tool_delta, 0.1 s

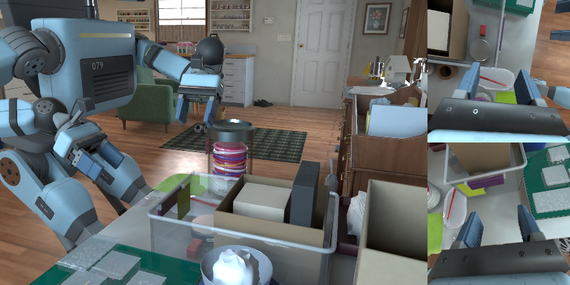R -228 269 708, 77 57 -29, -36 0 -93, 60. L -43 187 802, -20 83 -52, -93 0 36, 60. Camera 443, 0 29 96, 100 -1 0

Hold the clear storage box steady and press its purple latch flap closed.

done
